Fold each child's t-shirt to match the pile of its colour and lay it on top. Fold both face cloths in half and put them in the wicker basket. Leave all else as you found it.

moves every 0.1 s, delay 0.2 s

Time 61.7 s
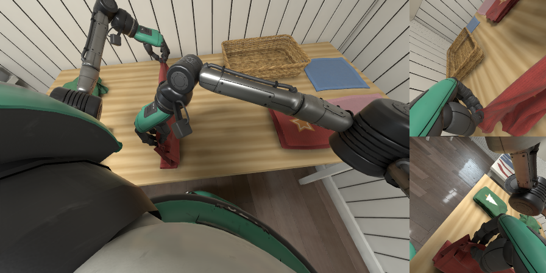C560 R460588294499600500401499486001t517544621i522560625m505560625r487555622l472557609e562548274 L444587393501598521401504486000t514456621i517442625m504446623r488448622l473447610e411566305 E526554

R490490498e492486504 L489489499
R494494499e495493502 L494493500
hold
hold
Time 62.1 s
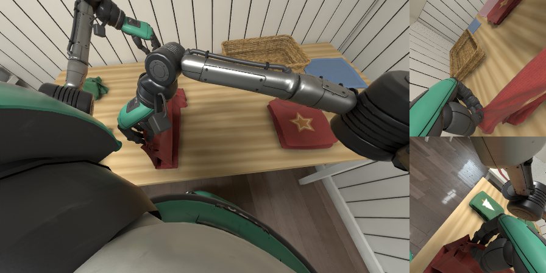C560 R455584293499600500401499486001t517544621i522560625m505560625r487555622l472557609e559542276 L438581393500598521401503486000t514456621i517442625m504446623r488448622l473447610e409563306 E526554

hold
hold
L500500499
hold
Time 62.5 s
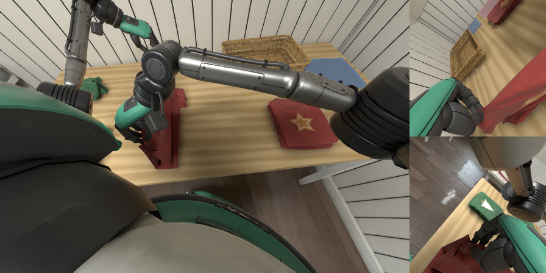C560 R455583294498600500401499486001t517544621i522560625m505560625r487555622l472557609e559542276 L438581393500598521401503486000t514456621i517442625m504446623r488448622l473447610e409563306 E526554

hold
hold
hold
hold
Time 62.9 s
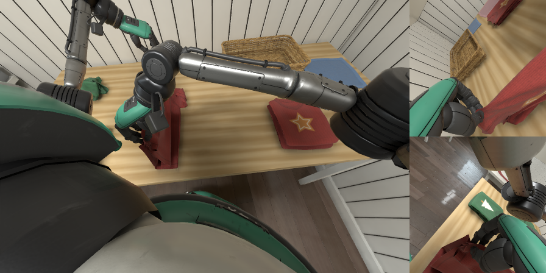C560 R455583294498600500401498486001t517544621i522560625m505560625r487555622l472557609e559542276 L438581392500598521401503486000t514456621i517442625m504446623r488448622l473447610e409563305 E526554

hold
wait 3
R502501500 L503502500
R503503500 L506505501
R504506500 L508508501
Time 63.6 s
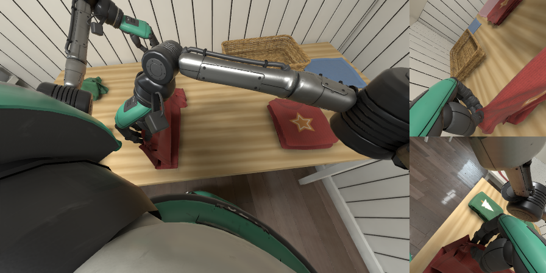C560 R455584294498600500401498486001t517544621i522560625m505560625r487555622l472557609e559542276 L439582393500598521401503486000t514456621i517442625m504446623r488448622l473447610e409564305 E526554

R506507500 L509509501
R508508501 L510510501
R509509501 L511510502
R510511501 L512511502
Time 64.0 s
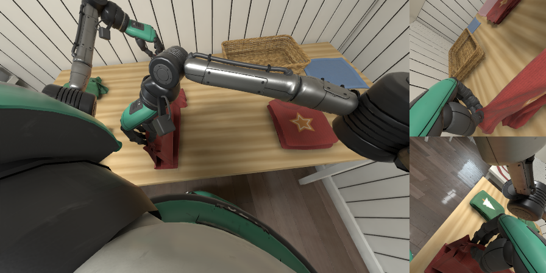C560 R457587294498600500401498486001t517544621i522560625m505560625r487555622l472557609e561544275 L442586393500598521401503486000t514456621i517442625m504446623r488448622l473447610e411565305 E526554

R512512502 L512512502
R514513502 L513513501
R515513502 L514513501
R514513501 L513513501
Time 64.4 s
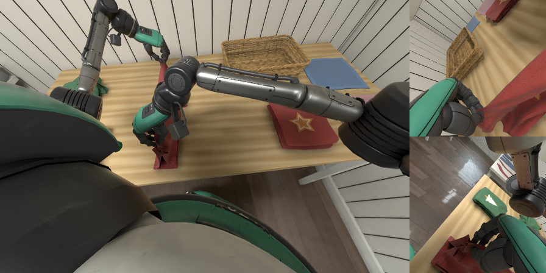C560 R463592295498600500401498486001t517544621i522560625m505560625r487555622l472557609e566547274 L448591394500598521401503486000t514456621i517442625m504446623r488448622l473447610e413568306 E526554

R513514502 L512513502
R512514501 L512513502
R512513501e509503496 L512512501
R512513502 L511513501
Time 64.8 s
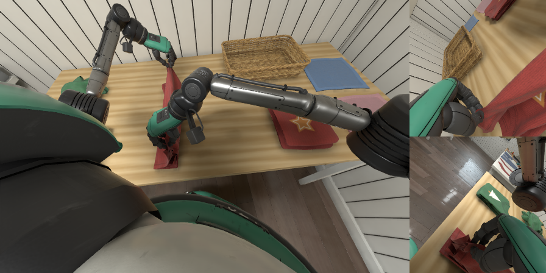C560 R468598295498600500401498486001t517544621i522560625m505560625r487555622l472557609e570551272 L453597395500598521401503486000t514456621i517442625m504446623r488448622l473447610e416570306 E526554

R511513502 L511513501
R511514501 L511513502
R511513501 L512512502
R511512501500500499500 L512512501
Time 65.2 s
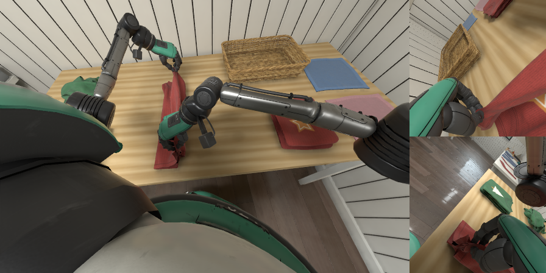C560 R473604296498600500401498486001t517544621i522560625m505560625r487555622l472557609e574553270 L458603396500598521401503486000t514456621i517442625m504446623r488448622l473447610e419572306 E526554

R512512502 L511512501
R512512502 L512513501
R513511502 L514512502
R514510502 L514512502
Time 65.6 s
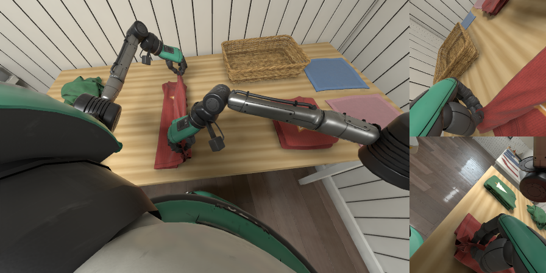C560 R478609297499600500401499486001t517544621i522560625m505560625r487555622l472557609e577555267 L463608396500598521401503486000t514456621i517442625m504446623r488448622l473447610e422574306 E526554

R515510501 L514511502
R514510501 L513510502
R513509502 L513509501
R512508502 L512509501
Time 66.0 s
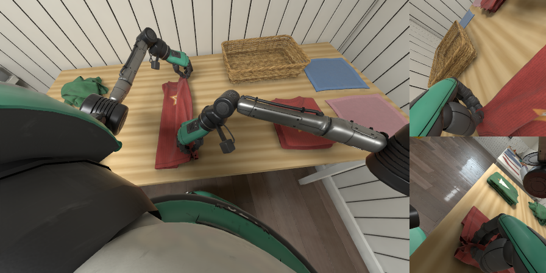C560 R485614298499600500401499486001t517544621i522560625m505560625r487555622l472557609e581557265 L469614397500598521401503486000t514456621i517442625m504446623r488448622l473447610e426575307 E526554

R511507501 L511508502
R511507501e507499496 L511507501
R511507501 L511506501
R510506502 L510506501
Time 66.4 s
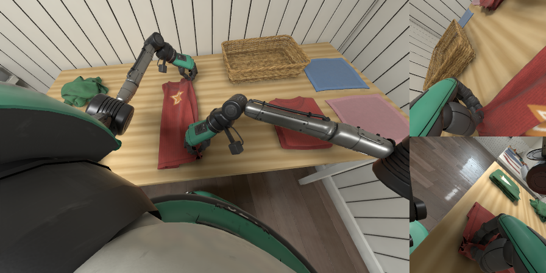C560 R490617298499600500401499486001t517544621i522560625m505560625r487555622l472557609e584558262 L474617398500598521401503486000t514456621i517442625m504446623r488448622l473447610e429576308 E526554

R508506501 L509505501
R507505501 L507504501
R506503501 L506504501
R504501500
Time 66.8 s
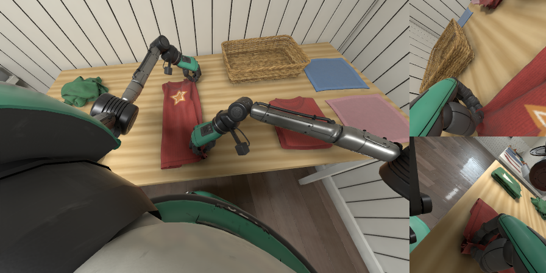C560 R493620299499600499401499486001t517544621i522560625m505560625r487555622l472557609e586559261 L478620398500598521401503486000t514456621i517442625m504446623r488448622l473447610e432576308 E526554

R501500500
hold
hold
L502500500
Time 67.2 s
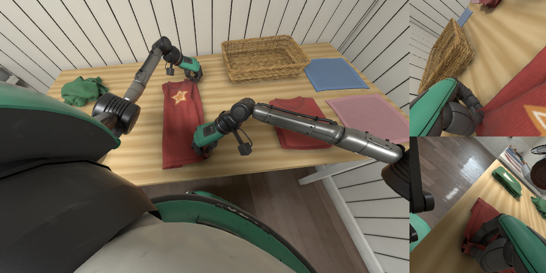C560 R494620299499600499401499486001t517544621i522560625m505560625r487555622l472557609e586559260 L479620399500598521401503486000t514456621i517442625m504446623r488448622l473447610e433576308 E526554

R501500499 L504500501
L505499501
R502500500t502522490i498483494m500491497 L504499501
Rt501517492i498486495m500493497 L504500501t504482492i503516494m500504499r500499500l500498500
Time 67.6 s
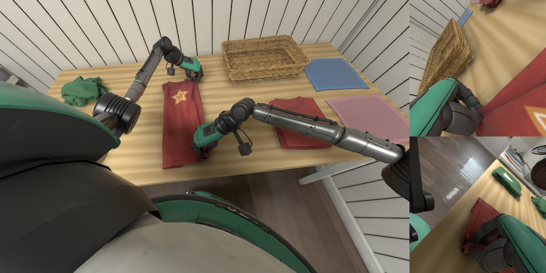C560 R495620299499600499401499486001t517544621i522560625m505560625r487555622l472557609e587559260 L481620399500598521401503486000t514456621i517442625m504446623r488448622l473447610e434576309 E526554

R502499500t500515494i498487496 L504500501t502498499i504507498m500498500r500494500l500495500
R502499500t500509496i499490497m500495498r500501500l500501500 L504499500t500509502i503499500m500495501r500492500l499491500
R503500500t499498500i499496498m500499499r500504500l500505500 L504499500t499510502i502498500m500495501l500495500
R503500500t498487502i500503500m500504500r500508500l500506500 L504500500t499514503i501493501m500493502r500494500l500494500
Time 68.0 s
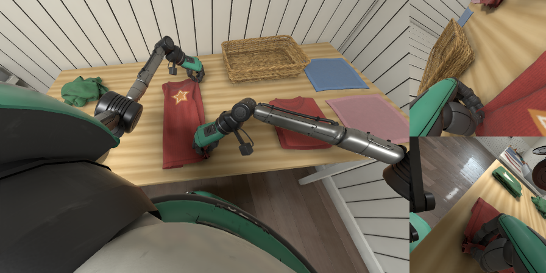C560 R495620299499600499401499486002t517544622i521560626m504560625r487555622l472557609e587559260 L482620399500598521401503486000t516458622i520443625m504443624r488443622l472442610e435576309 E526554

R502500500t498489503i500501500m500502500r500505500l500506500 L504500500t500507502i501495501m500497501r500497500
R502499500t499484502i500507500m500507500r500508500l500508500 L504500500t500506500i500494500m500494500r500494500l500493500
R503499500t500494501i500503500m500502500r500503500l500504500 L503499501t500501500i500499500m500498500r500498500l500497500
R503499500t500493500i500507500m500507500r500508500l500508500 L503499501t500505500i500495500m500494500r500494500l500494500
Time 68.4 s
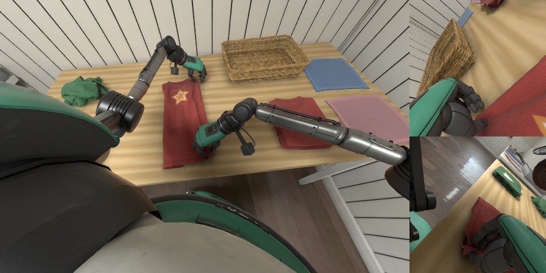C560 R496620299499600499401499486017t515531625i521563625m504563625r487563622l472565609e588559260 L484620399500598521401503486018t515470625i521437626m504437625r488437622l472435610e436575310 E526554

R503500501t500499500i500502500m500502500r500502500l500502500 Lt500502500i500498500m500498500r500498500l500498500
R502500501t500494500i500507500m500507500r500507500l500507500 L502499500t500506500i500494500m500494500r500493500l500493500
R502500500t500498500i500502500m500501500r500502500l500502500 L502499500t500501500i500499500m500499500r500499500l500499500
R502499500t500493500i500506500m500506500r500507500l500507500 Lt500506500i500494500m500494500r500494500l500494500
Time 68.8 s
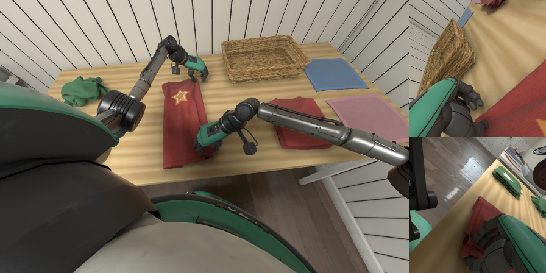C560 R498620300499600500401499486029t515525625i521569625m504569625r487569622l472571610e588559259 L485620400500598521401503486026t515474624i521433626m504432625r488432622l472430610e437575310 E526554

R502498500t500498500i500501500m500502500r500502500l500502500 L501499500t500502500i500498500m500499500r500499500l500499500
R502496500t500494500i500506500m500506500r500506500l500506500 L501496500t500506500i500494500m500495500r500495500l500495500
R502493500t500498500i500502500m500502500r500501500l500501500 L501493500t500502500i500499500m500499500r500499500l500499499
R501489500t500496500i500504500m500504500r500504500l500504500 L500488500t500504500i500496500m500496500r500496500l500496499
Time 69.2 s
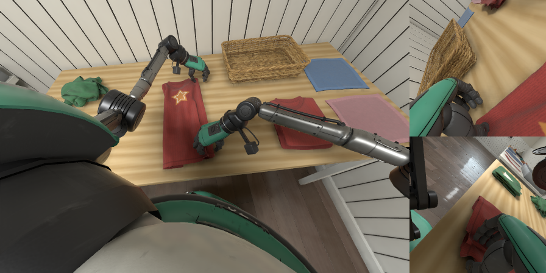C560 R498619300499600499401499486039t515520625i521573625m504574625r487574622l472576610e589559259 L486620400500598521401503486035t515478624i521428626m504428625r488428622l472426610e437575310 E526554

R501485500m500501500r500501500l500501500 L500484499t500501500i500499500m500498500r500498500l500498500
R501483500t500497500i500503500m500503500r500503500l500503499 L500482499t500503500i500497500m500497500r500497500l500496500
R501482501 L501482499l500499500
R501484501t500498500i500502500m500502500r500502500l500502500e503490502 L501484499t500503500i500498500m500498500r500498500l500498500
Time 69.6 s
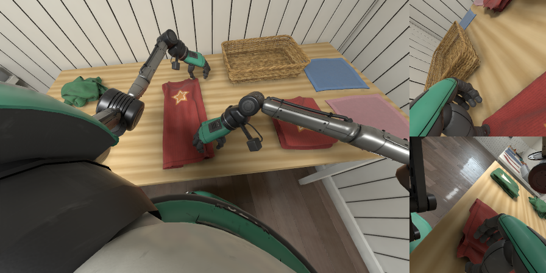C560 R499614300499600500401499486046t515516625i521577625m504577625r487577622l472579609e590557259 L486613400500598521401503486041t515481624i521425626m504425625r488424622l472422609e436574311 E526554

R501486501500501500500t501498500i500502500m500502500r500502500l500502500 L500487499500499500500
R501489502500505500500 L499489498499495499500t500502500i500498500m500498500r500498500l500498500
R500492504499509501500t500498500r501502500l500501500 L498492496497491498500r500498500
R500493506498511501500i500501500m500501500 L496493494497489498500t501502500i500498500m500498500r500498500l500498500
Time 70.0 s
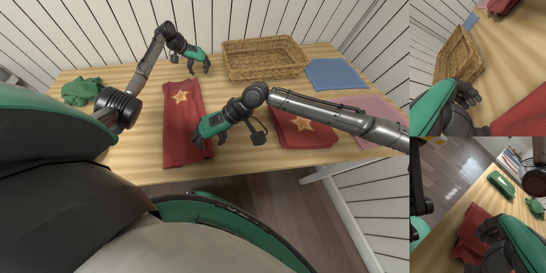C560 R499607300499600500401499489051t515514625i521580625m504580625r487580622l472582609e592553259 L486607399500598521402504483046t514484624i521423626m504422625r488422622l472420609e435574311 E526554

R500493508498511500500t500498500i500501500m500501500l500501500 L494493491497488498500m500498500r500498500
R500494510499511500500i500501500m500501500 L492494488497488498500t500502500i500498500
R499494512499512501500i500502500m500501500r500501500l501502500 L490494486497489498500t500502500m500498500r500498500l500498500
R499494515499512501500m500501500 L488494484497489498500m500499500r500499500
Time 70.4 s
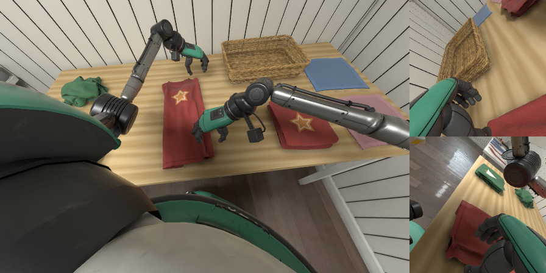C560 R499605304498600498400498506054t515512625i521581625m504581625r488581622l472583609e593552259 L483605395500599516406506466050t515486624i521421626m504420626r488420622l472418609e430577307 E526554

R499494516499511500500t500499500m500502500r500502500 L487494482497489498500t500502500i499498500m500499500r500498500
R499495517499511500500 L485495481497489498500m500499500r500499500
R499495519498511501500t500498500i500501500l500501500e496493505 L485495479497489498500t500502500i500498500m500498500r500498500l501499500
R498495520498511501500 L484495478497489498500t500501500r500499500
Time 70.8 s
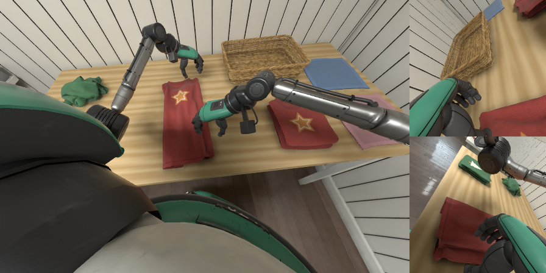C560 R499602311497600497403497523056t515512625i521582625m504583625r488583622l473585609e592550260 L478602387501599512413507450054t515488625i521419626m504419625r487418622l472416609e422581300 E526554

R498495521499512500500t500498500i500502500m500501500r500501500l500501500 L483495477497489498500t500501500i500499500r500499500l500498500
R498496521499512500500 L482496476497489498500t500501500m500499500r500499500l500499500
R498495521499511501500m500502500r500502500l500501500 L482496475497489498500t500502500i500499500m500499500r500498500l500499500
R498495522499511501500t500499500 L481496475497489498500i500499500m500499500
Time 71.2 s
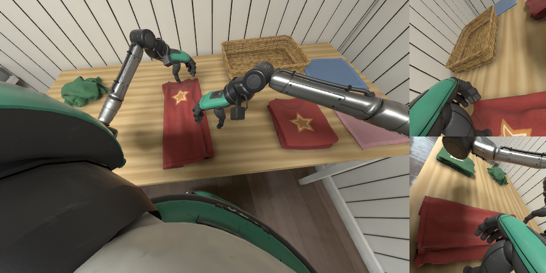C560 R498601320495600495408498540059t515510625i521584625m504583625r488584622l473586609e589548263 L470600377503600509423508436057t515489625i521417626m504417625r487417622l472414609e414584290 E526554

R498496523499511500500t500499500i500501500r500502500l500501500 L481496475497489498500t500502500i500498500m500498500l500499500
R498497522499512500500t500499500m500501500l500501500 L481496475496489498500r500499500l500499500
R497497522499512501500t500498500i500502500m500501500l500501500 L481496475496489498500i500498500m500498500r500499500l500498500
R498497522499511501500m500501500l500501500 L482497476497489499500t500501500r500499500
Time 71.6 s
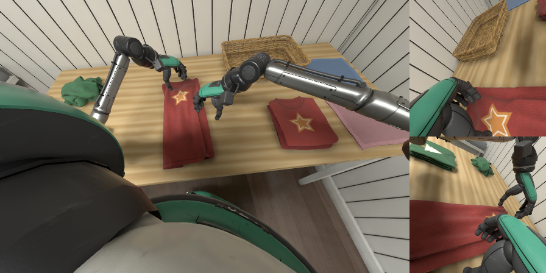C560 R497599330493600494416498555061t515509625i521585625m504585625r488586622l473588609e584547266 L462599366505600505436507424060t515491625i521416626m504415625r487415622l472413609e407587279 E526554

R498496521499511500500m500501500r500501500l500501500 L483497476497489499500t500502500i500498500m500499500r500498500l500499500e498508476
R498497520499511500500m500501500 L483497477496489498500m500499500
R498497519499512500500t500499500i500501500m500502500r500502500l500501500e490493506 L483497478496488498500t500502500m500498500r500498500l500499500
R498497517499512501500e491492506 L485498480497489498500m500499500
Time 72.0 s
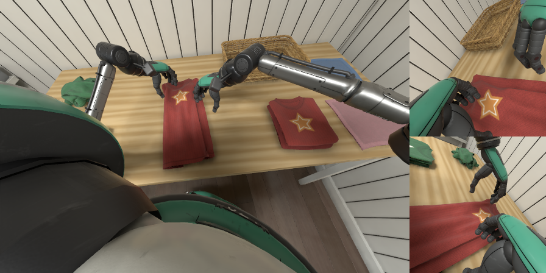C560 R496597339491599493427498568064t515508625i521586625m504586625r488586622l472589609e579545269 L454597356508600502450506414063t515492625i521414626m504414625r487413622l472411609e406590268 E526554

R498497516499511501500t500498500i500502500l500501500 L486498481497489498500t500502500i500499500m500498500r500499500l500499500
R499498515499511500500 L488498483497489498500t500501500m500499500r500499500
R499498513499511500500t500498500m500501500r500501500l500501500 L489498485497489498500t500502500i500498500m500498500r500498500l500499500
R499498511499511500500 L490498488497489498500t500501500m500499500r500499500
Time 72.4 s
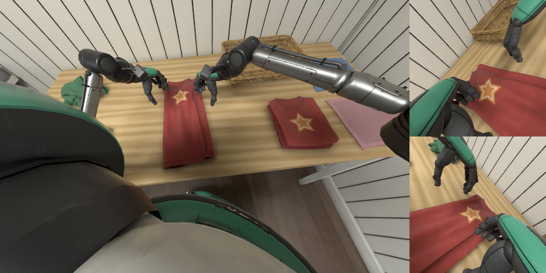C560 R495596346489599493440499580067t515506625i521588625m504587625r488588622l472590609e575542272 L448596347511599499466503406066t515494625i521413626m504412625r487412622l472410609e406592259 E526554

R499498509499511501500 L492498490497490499500
L496499494498493499500
R500499501500502500500 L499499498
R500499500
